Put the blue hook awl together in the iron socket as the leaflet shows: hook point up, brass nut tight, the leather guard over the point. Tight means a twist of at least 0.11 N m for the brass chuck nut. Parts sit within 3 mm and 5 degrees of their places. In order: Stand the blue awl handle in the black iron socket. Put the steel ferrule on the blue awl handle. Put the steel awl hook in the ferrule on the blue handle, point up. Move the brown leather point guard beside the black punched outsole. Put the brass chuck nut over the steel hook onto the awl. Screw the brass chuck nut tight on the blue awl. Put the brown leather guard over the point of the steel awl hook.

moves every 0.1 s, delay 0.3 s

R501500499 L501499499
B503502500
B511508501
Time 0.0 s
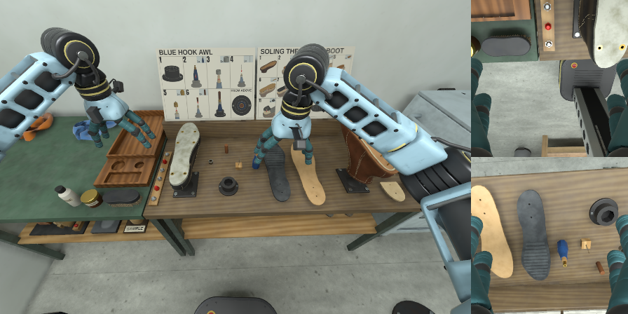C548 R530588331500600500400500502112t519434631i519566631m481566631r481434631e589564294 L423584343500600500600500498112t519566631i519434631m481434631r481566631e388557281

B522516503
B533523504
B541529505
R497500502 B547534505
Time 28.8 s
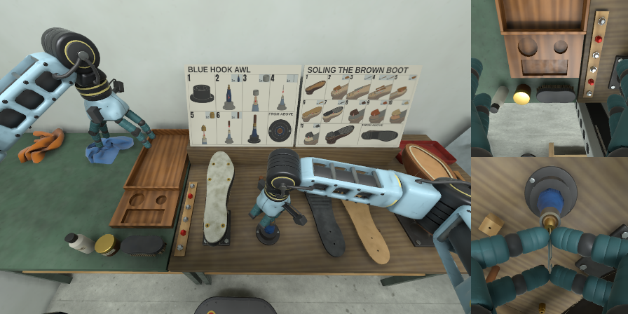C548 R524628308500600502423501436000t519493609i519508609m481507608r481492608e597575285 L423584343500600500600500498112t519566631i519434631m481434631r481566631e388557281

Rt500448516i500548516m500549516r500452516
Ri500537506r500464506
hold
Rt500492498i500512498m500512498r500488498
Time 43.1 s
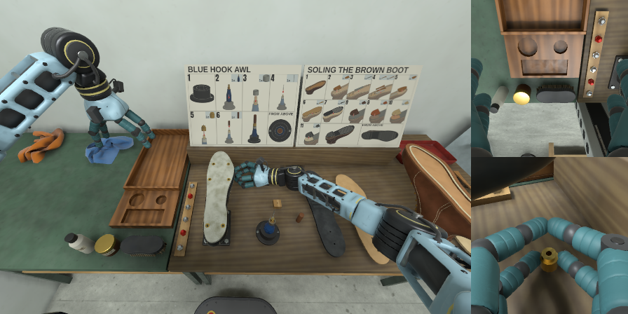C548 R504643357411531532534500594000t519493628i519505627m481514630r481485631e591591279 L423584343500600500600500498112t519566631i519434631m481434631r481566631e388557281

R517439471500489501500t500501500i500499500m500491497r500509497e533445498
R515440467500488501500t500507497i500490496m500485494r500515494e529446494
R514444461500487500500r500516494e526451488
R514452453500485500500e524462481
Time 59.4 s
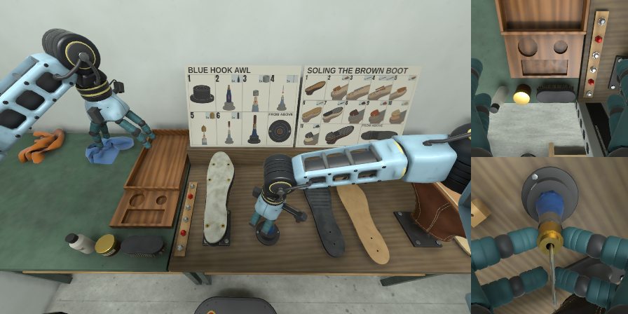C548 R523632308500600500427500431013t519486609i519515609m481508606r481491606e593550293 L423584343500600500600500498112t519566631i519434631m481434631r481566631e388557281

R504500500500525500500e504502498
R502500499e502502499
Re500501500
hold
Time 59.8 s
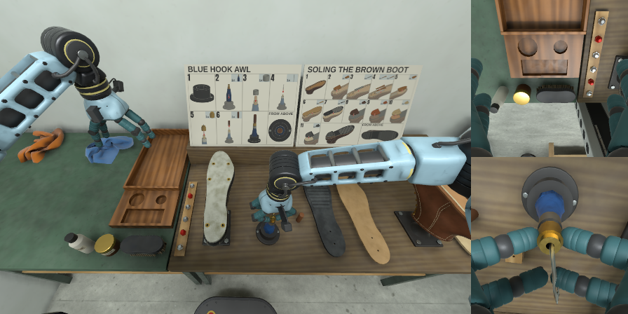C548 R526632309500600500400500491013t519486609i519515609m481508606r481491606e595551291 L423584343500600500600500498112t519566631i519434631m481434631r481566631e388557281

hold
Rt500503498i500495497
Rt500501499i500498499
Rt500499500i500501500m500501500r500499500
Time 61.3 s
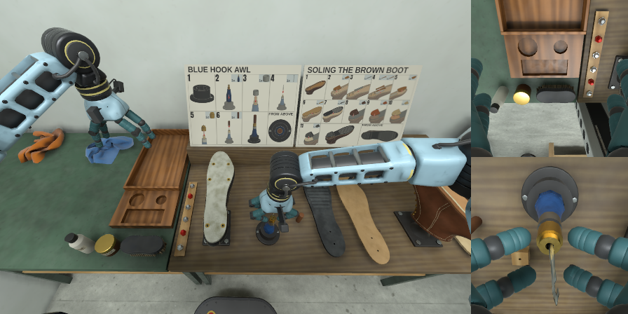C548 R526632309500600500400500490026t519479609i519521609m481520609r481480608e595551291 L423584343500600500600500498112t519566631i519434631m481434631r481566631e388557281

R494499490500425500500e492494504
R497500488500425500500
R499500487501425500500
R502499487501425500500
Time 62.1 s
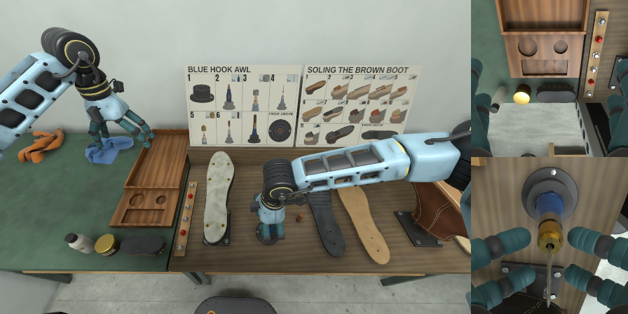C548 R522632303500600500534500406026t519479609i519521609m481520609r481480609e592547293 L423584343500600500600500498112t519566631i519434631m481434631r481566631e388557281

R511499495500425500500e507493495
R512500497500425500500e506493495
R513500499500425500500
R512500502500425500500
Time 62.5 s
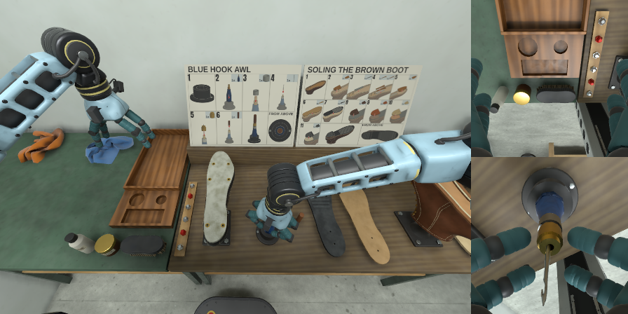C548 R524632301500600500590500457026t519479609i519521609m481520609r481480609e594546292 L423584343500600500600500498112t519566631i519434631m481434631r481566631e388557281

R511499505500425500500
R509499507500425500500e503494497
R507499509500425500500e499494499
R505500510501425500500e498495500
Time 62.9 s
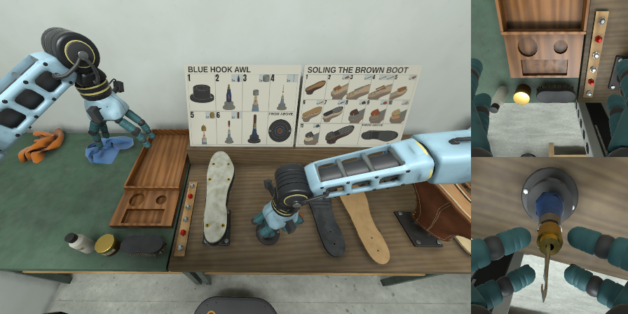C548 R528632301500600500585500553026t519479609i519521609m481520609r481480609e597543290 L423584343500600500600500498112t519566631i519434631m481434631r481566631e388557281

R502500511501425500500e498497501
R500500510500425500500e495498503
R498500510500425499500e492498505
R495499509500425500500e492498505
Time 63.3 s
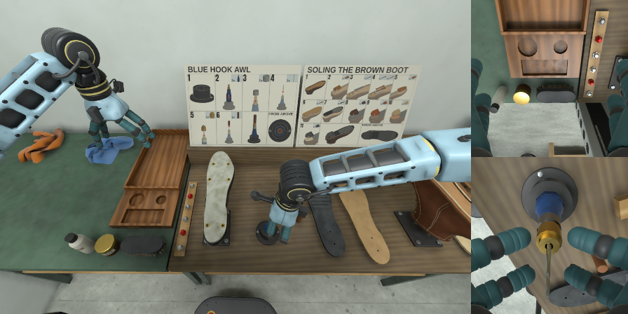C548 R530632304500600500524500597026t519479609i519521609m481520609r481480609e597542289 L423584343500600500600500498112t519566631i519434631m481434631r481566631e388557281

R493499508500429500500e490499506
R494499505500450500500
R497500502501473500500
hold
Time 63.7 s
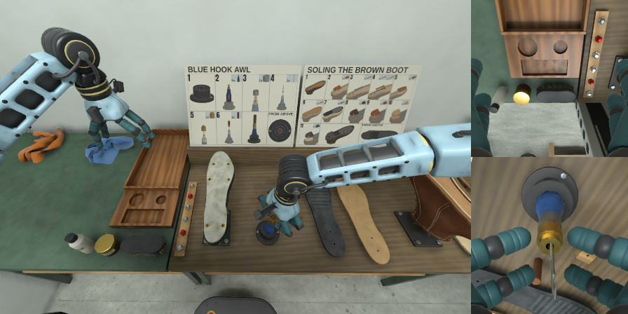C548 R530632307500600500439500580026t519479609i519521609m481520609r481480609e595541290 L423584343500600500600500498112t519566631i519434631m481434631r481566631e388557281

hold
hold
Rt500505500i500495500m500495500r500505500
hold
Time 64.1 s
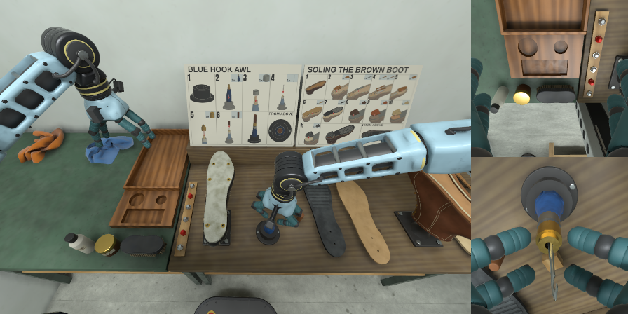C548 R528632309500600500411500545026t519479609i519521609m481520609r481480609e594540291 L423584343500600500600500498112t519566631i519434631m481434631r481566631e388557281

Rt500505500i500495500m500495500
Rt500505500i500495500m500495500r500505500
Rt500501499i500498499m500498499r500501499
Rt500503497i500494496m500495497r500505497
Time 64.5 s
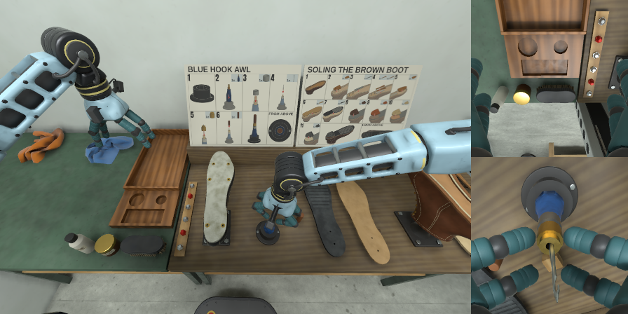C548 R528632309500600500411500545018t519483609i519517609m481517609r481484609e594540291 L423584343500600500600500498112t519566631i519434631m481434631r481566631e388557281

Rt500506495i500490493m500492494r500508494
Rt500507495i500489492m500491493r500509494
R501499499500504500500t500507496i500489493m500493495r500507496
R504499496500525500500t500508496m500496498
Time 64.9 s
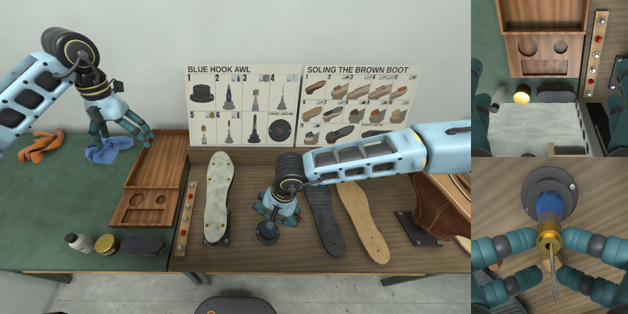C548 R528632309500600500411500545014t519485608i519515609m481512608r481487607e594540291 L423584343500600500600500498112t519566631i519434631m481434631r481566631e388557281

R506499493500549500500t500507496m500498500r500502500
R507499490500567500500i500490494
R506499488500573500500t500506497m500499500r500501500e507501496
R504499487500575501500i500491495e506500496
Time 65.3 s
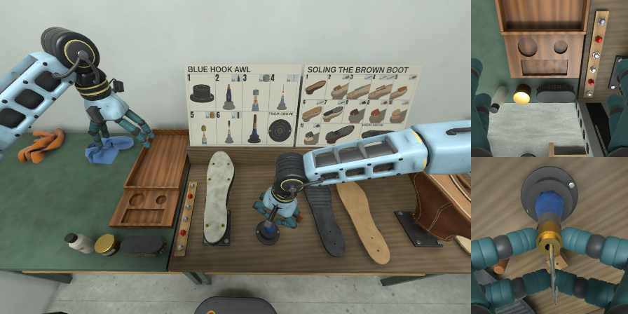C548 R529632308500600500419500558012t519486608i519514608m481506603r481494604e594541291 L423584343500600500600500498112t519566631i519434631m481434631r481566631e388557281

R502500487500575501500t500505497m500500501r500500501e504501497
R499500487500575500500t500505497i500492495e503503499
R496500488499575500500t500504498m500501501r500499501e500505501
R494500489500575500500i500493496e497506503
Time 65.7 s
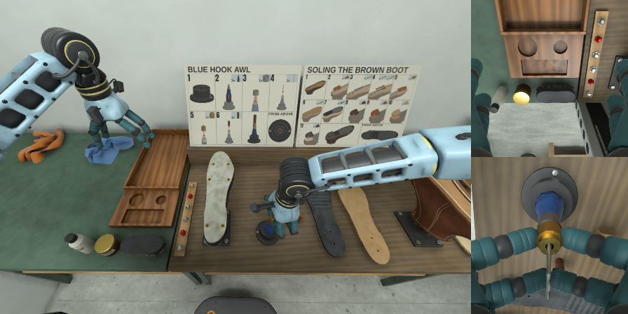C548 R531632304500600500501500600012t519486609i519515609m481507605r481493605e597541289 L423584343500600500600500498112t519566631i519434631m481434631r481566631e388557281

R492500491500575500500m500501500r500499500e496505504
R490499493500575500500t500504498i500494496e494507505
R489500495500576500500m500501500r500499500e493506506
R488500498500576500500e493508506
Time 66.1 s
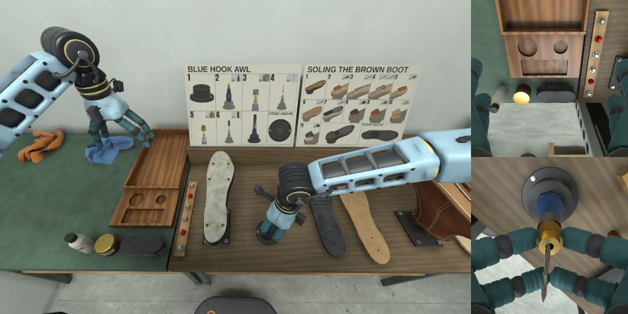C548 R529632301500600500578500562013t519486609i519515609m481508606r481492606e596543290 L423584343500600500600500498112t519566631i519434631m481434631r481566631e388557281

R489500501500576500500e492506506
R489499503500575500500i500493496e491506506
R491499505500575500500r500501500e492506505
R492500507501575500500m500499500e495508504
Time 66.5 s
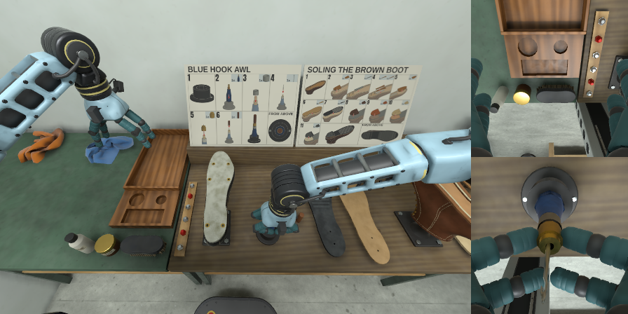C548 R525632300500600500599500488013t519486609i519515609m481508606r481491606e595544291 L423584343500600500600500498112t519566631i519434631m481434631r481566631e388557281

R494500509501575500500e497506503
R497500510501575500500e498505502
R500499511500575500500e499505501
R502499510500575500500e503507499
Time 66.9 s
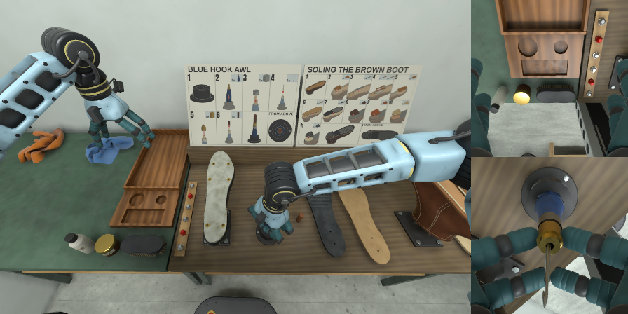C548 R522632302500600500544500410013t519486609i519515609m481508606r481492606e592547293 L423584343500600500600500498112t519566631i519434631m481434631r481566631e388557281

R505499510500575500500e504506498
R507500508500575500500e506504497
R509500507500575500500i500494496m500501500r500499500
R511500505501575500500
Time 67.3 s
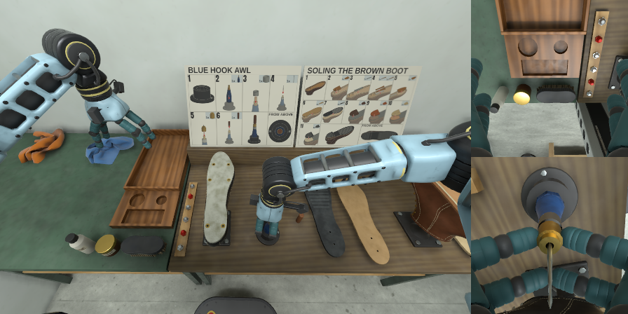C548 R522632306500600500458500409013t519486609i519515609m481508606r481492606e592549293 L423584343500600500600500498112t519566631i519434631m481434631r481566631e388557281

R511499503501571500500t500503498
R508499501501551500500
R505500500
R502500499500509500500t500504498i500493496m500499500r500501500
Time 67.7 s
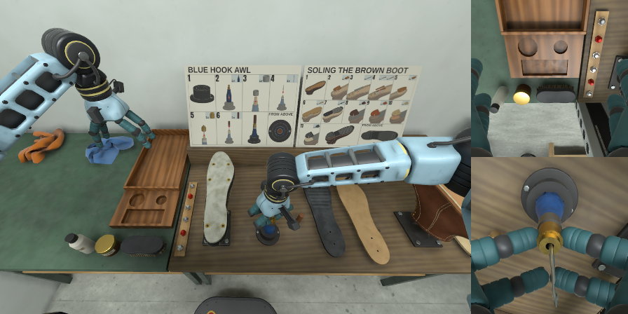C548 R525632309500600500403500475013t519486609i519515609m481508606r481491606e595551291 L423585343500600500600500498112t519566631i519434631m481434631r481566631e388557281

Rt500505497i500493495
Rr500501499
Rt500503498i500494497
Rt500501499i500498499r500499500
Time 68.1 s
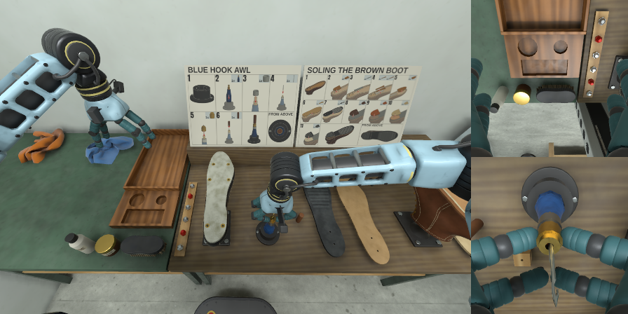C548 R526632309500600500400500499013t519486609i519515609m481508606r481492606e596552291 L423585343500600500600500498112t519566631i519434631m481434631r481566631e388557281

Rt500499500i500501500m500502500
Rt500497500i500503500m500504500r500496501
Rt500495500i500505500m500506500r500494501
Rt500493500i500507500m500510502r500490502
Rt500496500i500504500r500491502
Rt500499500i500501500m500507503r500493502
R500499499500496500500
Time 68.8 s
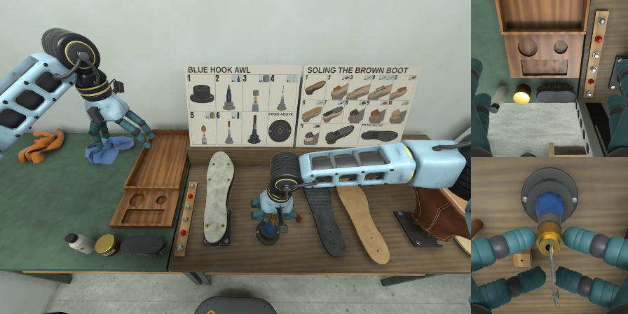C548 R526632309500600500400500498020t519482609i519518609m481512606r481488606e596552291 L423585343500600500600500498112t519566631i519434631m481434631r481566631e388557281

R497499498500475500500r500498501e496496503 Le501501501
R493499497500451500500
R491499495500433500500m500501500
R490499494500427500500
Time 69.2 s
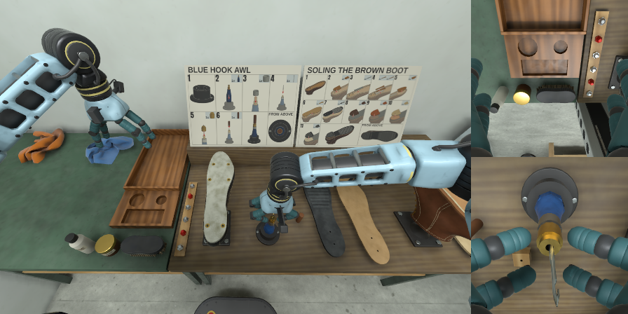C548 R526632309500600500400500496025t519479609i519521609m481519609r481480608e596552291 L423585343500600500600500498112t519566631i519434631m481434631r481566631e388557281

R492499491500426501500e492496504
R494500489500425501500e494493503
R497500488500425500500
R499499487500425500500
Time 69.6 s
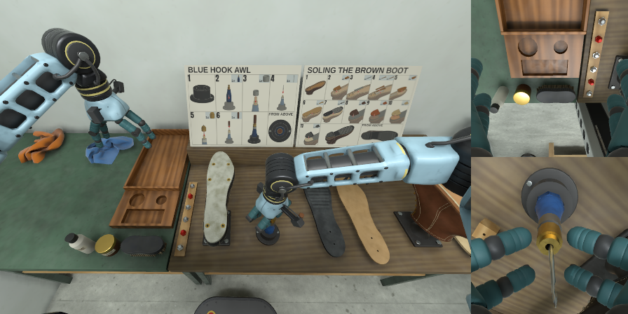C548 R523632308500600500430500429025t519479609i519521609m481520609r481480609e593551292 L423585343500600500600500498112t519566631i519434631m481434631r481566631e388557281

R501499488500425500500
R504499488500425500500e501493499
R507500489500425500500
R509500490500425500500
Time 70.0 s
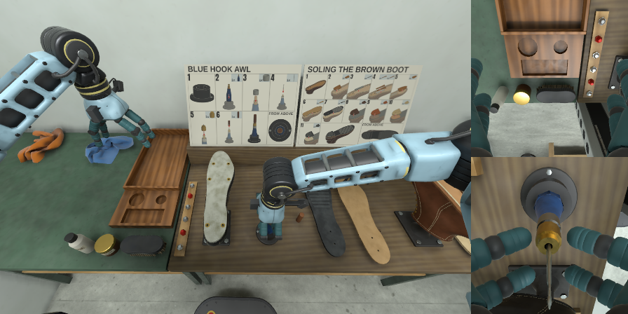C548 R522631303500600500522500403025t519479609i519520609m481521609r481480609e592548293 L423584343500600500600500498112t519566631i519434631m481434631r481566631e388557281

R510500492500425500500
R511500495500425500500e508493495
R512499498500425500500e509493494
R513500500500425500500e508492494
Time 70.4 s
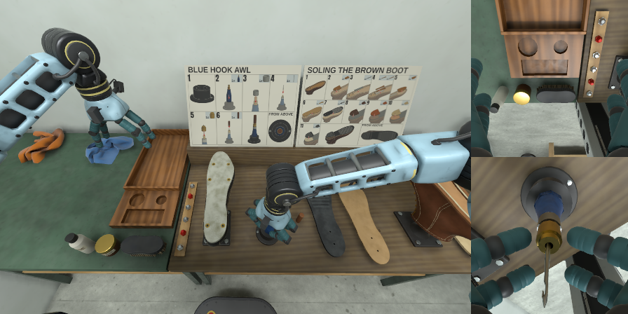C548 R524632300500600500590500456025t519479609i519520609m481521609r481480609e593546292 L423584343500600500600500498112t519566631i519434631m481434631r481566631e388557281

R512499502500425500500e506493495
R511500504500425500500e507493495
R509499507500425500500e503495497
R507500509500425500500e502496498
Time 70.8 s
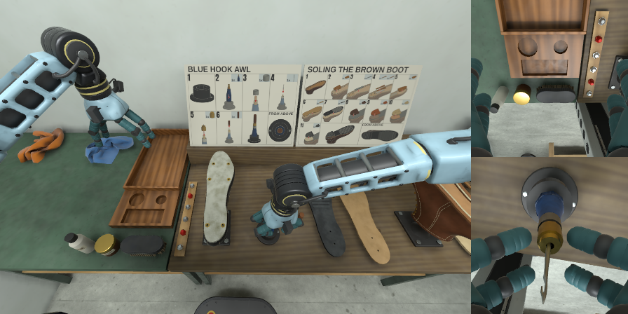C548 R528632300500600500591500542025t519479609i519520609m481521609r481480609e596543290 L423584343500600500600500498112t519566631i519434631m481434631r481566631e388557281

R505499510500425500500e501496499
R503500511500425500500e498496501
R500500510500425500500e495497503
R497500510500425500500e492498505
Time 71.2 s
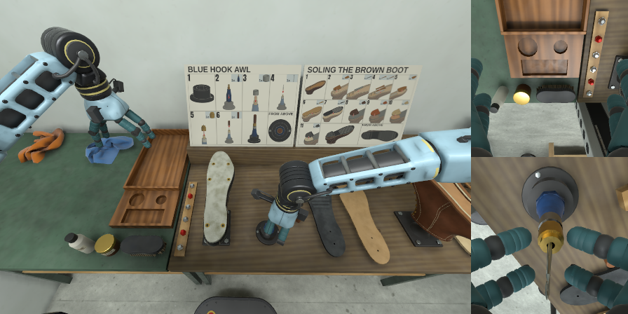C548 R530632303500600500524500597025t519479609i519520609m481521609r481480609e597542289 L423584343500600500600500498112t519566631i519434631m481434631r481566631e388557281

R494499509500425500500e493499505
R493499508500429500500e490499506
R495499505500450500500
R498500502501473500500
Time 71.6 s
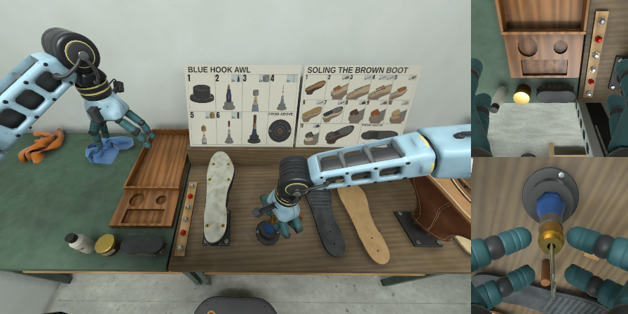C548 R530632307500600500449500586025t519479609i519520609m481521609r481480609e596541290 L423584343500600500600500498112t519566631i519434631m481434631r481566631e388557281

hold
hold
hold
Rt500505500i500495500m500495500r500505500
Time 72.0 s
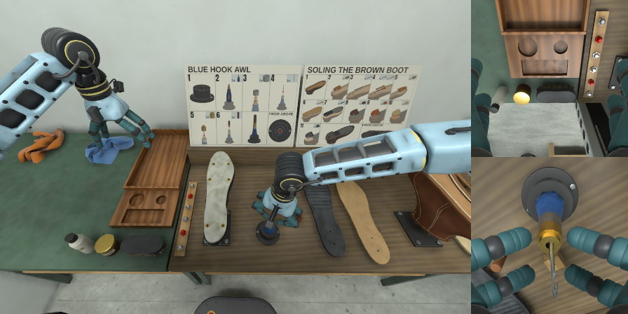C548 R528632308500600500411500546025t519479609i519520609m481521609r481480609e594541291 L423584343500600500600500498112t519566631i519434631m481434631r481566631e388557281

hold
Rt500505500i500495500
Rt500505500i500495500m500495500r500505500
Rt500501499i500498498m500498499r500501499
Rt500503497i500494496m500495497r500505497
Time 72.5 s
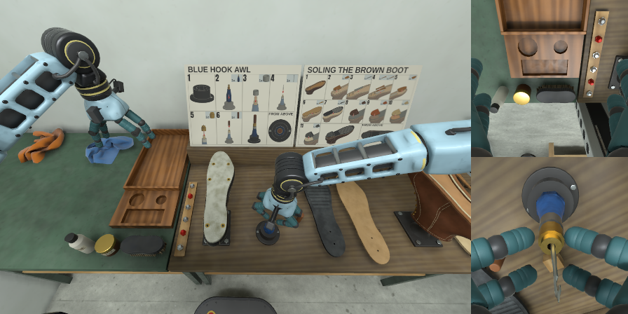C548 R528632308500600500411500546017t519484609i519517609m481517609r481483609e594541291 L423584343500600500600500498112t519566631i519434631m481434631r481566631e388557281

Rt500505495i500490492m500492494r500508494
Rt500507495i500489492m500492494r500509494
R501499499500504500500t500507496i500489493m500493496r500507496
R503499496500525500500t500507496
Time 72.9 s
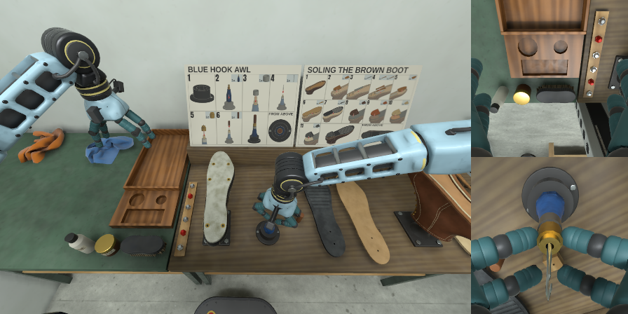C548 R529632308500600500411500546014t519485608i519515609m481513607r481487607e594541291 L423584343500600500600500498112t519566631i519434631m481434631r481566631e388557281

R506499493500548500500r500502500
R507500490500566501500m500499500r500501500
R506500489500573501500t500506497i500490494r500501500e508501495
R504500488500575500500e505501497
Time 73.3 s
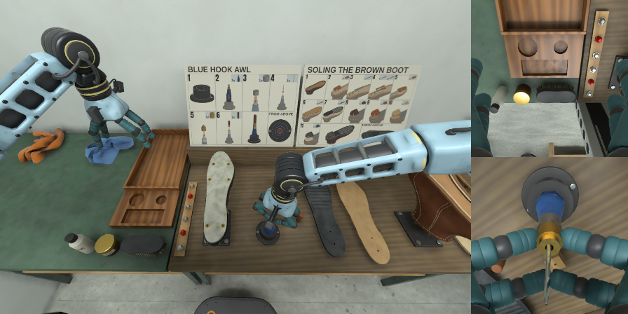C548 R529632308500600500419500559012t519486608i519514608m481507604r481494603e595541291 L423584343500600500600500498112t519566631i519434631m481434631r481566631e388557281

R502499487500575500500i500491495r500500501e503501498
R499499487499575500500t500505497m500500501e500503500
R496500488500575500500
R494500489500575500500i500491495m500501500r500499500
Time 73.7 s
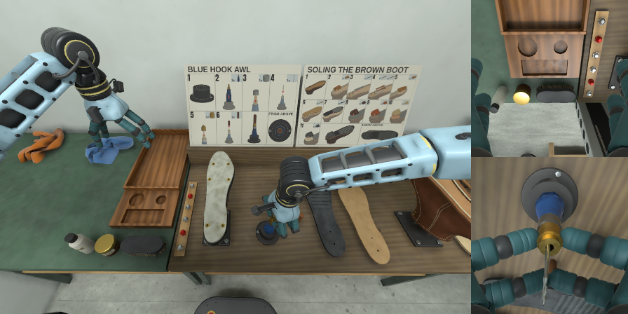C548 R530632305500600500480500598012t519486608i519514608m481507604r481493604e596541289 L423584343500600500600500498112t519566631i519434631m481434631r481566631e388557281

R492500491500575500500t500504498i500492495m500501500r500499500
R490500493500576501500e496505504
R489500495500576500500
R488499498500575500500
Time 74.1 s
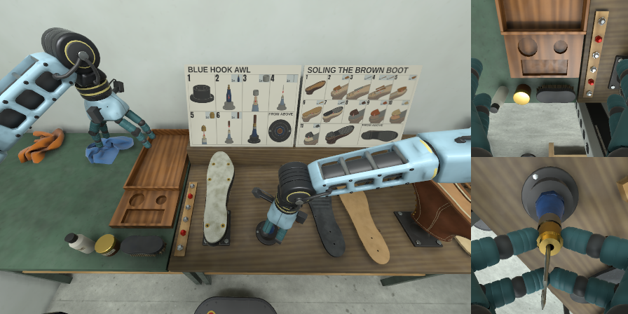C548 R530632301500600500563500578012t519486608i519515609m481507605r481493605e597543290 L423584343500600500600500498112t519566631i519434631m481434631r481566631e388557281

R489499501500575500500
R490500503500575500500e494506505
R491500505500575500500e492507505
R492500507500575500500e495505504
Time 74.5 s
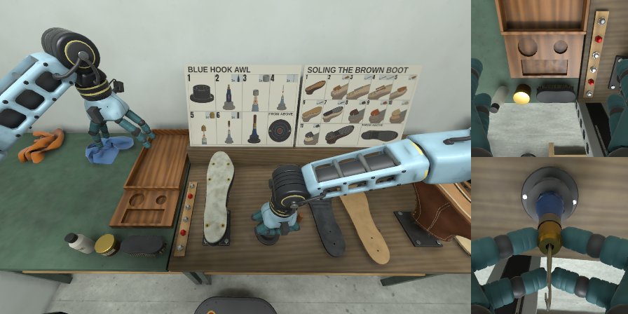C548 R526632300500600500600500499013t519486609i519515609m481508605r481492605e594545291 L423584343500600500600500498112t519566631i519434631m481434631r481566631e388557281

R494499509501575500500e496507503
R497499510501575500500e497506502
R499500511500575500500e499506501
R502500510500575500500e500506500
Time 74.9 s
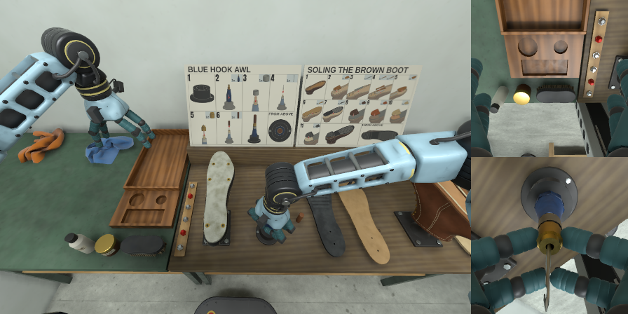C548 R522632302500600499554499416013t519486609i519515609m481508605r481492605e592547293 L423584343500600500600500498112t519566631i519434631m481434631r481566631e388557281

R505500510500575500500e504506498
R507499509500575500500e506504497
R509499507500575500500e507505496
R511499505500575500500e509502495
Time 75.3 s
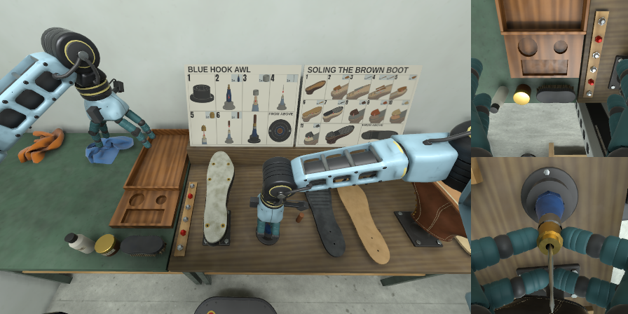C548 R522632306500600500468500405013t519486609i519515609m481508605r481492605e592549293 L423584343500600500600500498112t519566631i519434631m481434631r481566631e388557281

R511500503500571500500
R508500501500551500500
hold
R502499499
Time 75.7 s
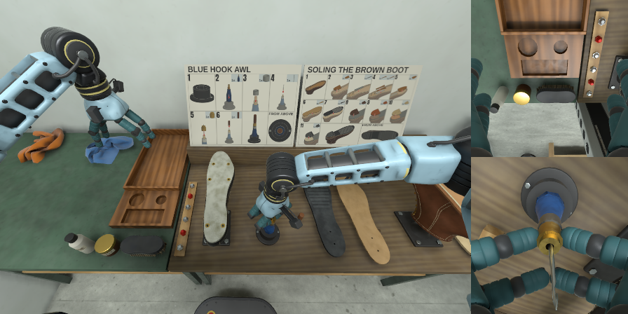C548 R524632308500600500411500455013t519486609i519515609m481508605r481492605e594550292 L423584343500600500600500498112t519566631i519434631m481434631r481566631e388557281

hold
hold
Rt500504498i500494497
Rt500501499i500498499
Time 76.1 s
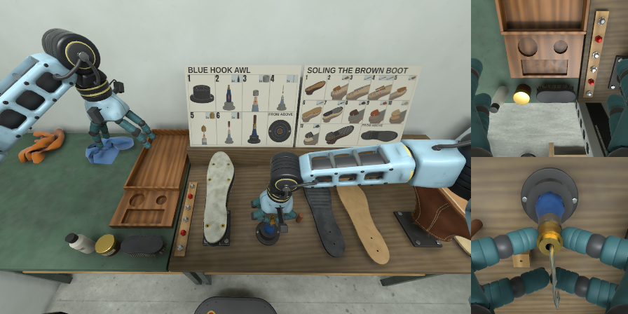C548 R526633309500600499400500498013t519486609i519515609m481508605r481492605e596552291 L423585343500600500600500498112t519566631i519434631m481434631r481566631e388558281

Rt500499500i500501500m500501500r500499500
Rt500497500i500503500m500503500r500497500
Rt500495499i500505499m500506500r500494500
Rt500493500i500506499m500509502r500490502
Rt500496500i500504500m500509503r500491503
Ri500501500m500507503r500493503
R500500499500496500500
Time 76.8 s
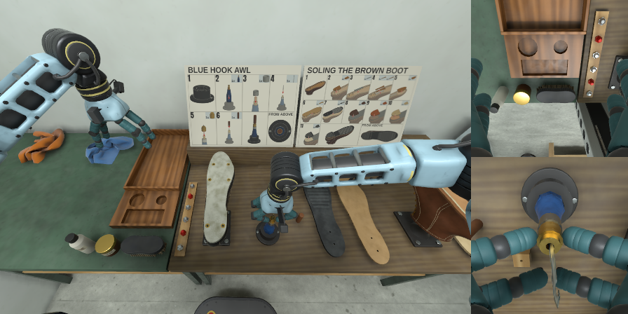C548 R526633309500600500400500498019t519483609i519518609m481510605r481490605e596552291 L423585343500600500600500498112t519566631i519434631m481434631r481566631e388558281

R497500498501476500500
R493499497501452500500r500498501
R491499495501434500500m500501501r500499501
R490499493500427500500e489495506
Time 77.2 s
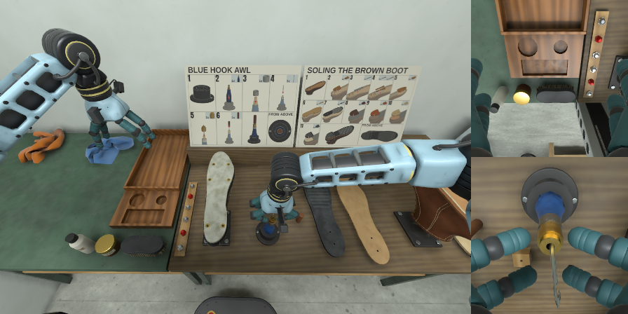C548 R526633309500600500400500497026t519479609i519521609m481519608r481481608e596552291 L423585343500600500600500498112t519566631i519434631m481434631r481566631e388558281

R492499491500425500500e491493505
R494499490500425500500e492493504
R497499488500425500500e496494502
R499500487500425500500e498495501
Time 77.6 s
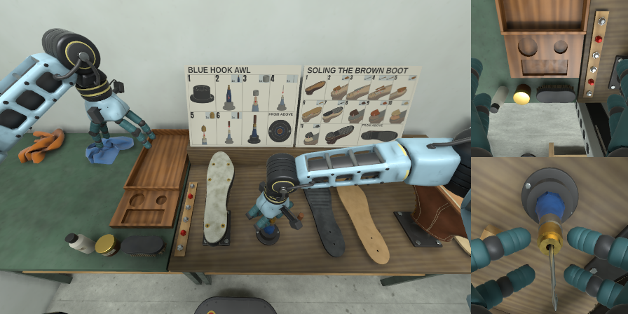C548 R523632308500600500423500437026t519479609i519521609m481520609r481480609e594551292 L423585343500600500600500498112t519566631i519434631m481434631r481566631e388558281

R502500487500425500500
R504500488500425500500
R507500489500425500500
R508499491500425500500e504493497
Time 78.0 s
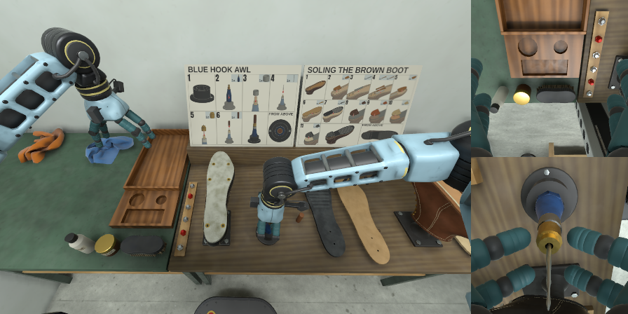C548 R522632304500600500512500401026t519479609i519521609m481520609r481480609e592548293 L423584343500600500600500498112t519566631i519434631m481434631r481566631e388557281

R510500492500425500500e506492496
R511500495501425500500e507492495
R512500497500425500500e509494494
R513499500500425500500e508493494
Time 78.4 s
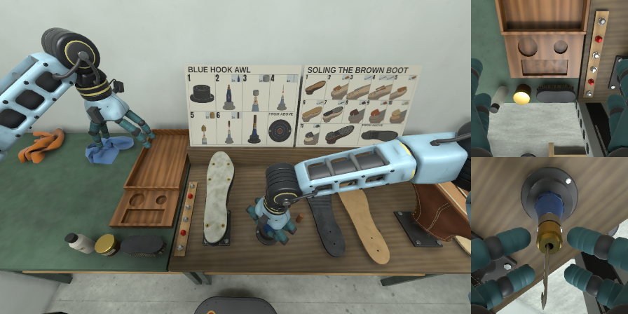C548 R524632301500600500585500447026t519479609i519521609m481520609r481480609e593546292 L423584343500600500600500498112t519566631i519434631m481434631r481566631e388557281

R512499503500425500500e506493495
R511499505500425500500e504493496
R509500507500425500500
R507500508500425500500
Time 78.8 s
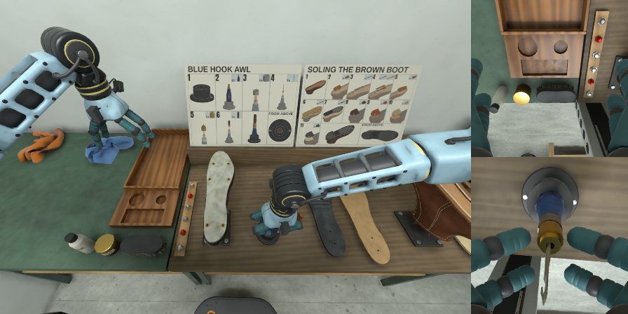C548 R527632300500600500598500522026t519479609i519521609m481520609r481480609e595544291 L423584343500600500600500498112t519566631i519434631m481434631r481566631e388557281

R505500510501425500500
R503499511501424500500e497496501
R500499511501424500500e494495503
R497499510500425500500
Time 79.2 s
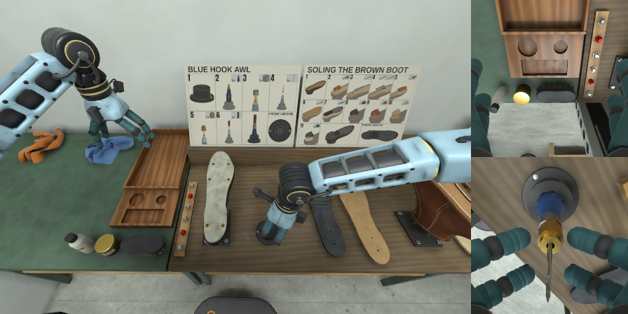C548 R530632302500600500545500589026t519479609i519521609m481520609r481480609e597542289 L423584343500600500600500498112t519566631i519434631m481434631r481566631e388557281

R494500509500425500500
R493500507500429500500
R495500504500449500500
hold
